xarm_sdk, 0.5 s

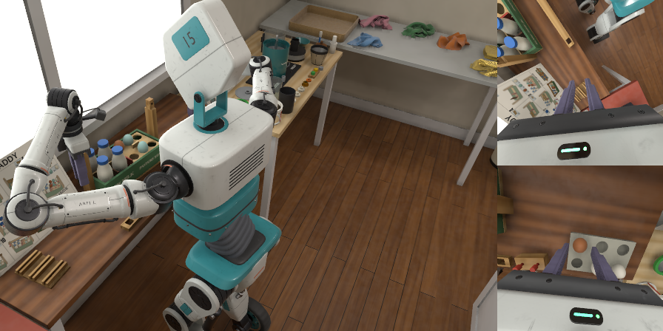R 519 -435 79, 0 0 -100, 14 -99 0, 56. L 310 290 323, 0 0 -100, -96 28 0, 26. Base. Camera -592 800 1184, 42 -64 -64, -81 -59 6
right.set_servo_cartesian([519.2, -435.3, 79.1, -179.8, -0.1, 8.3])
right.set_gripper_position(372)
left.set_servo_cartesian([310.1, 290.2, 322.7, -179.9, 0.1, -106.0])
left.set_gripper_position(171)
base.move(0.0, 0.0, 0.0)

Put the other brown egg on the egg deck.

right.set_servo_cartesian([517.8, -435.2, 42.1, -179.8, -0.1, 7.8])
left.set_servo_cartesian([310.3, 290.0, 322.6, -179.9, 0.1, -106.0])
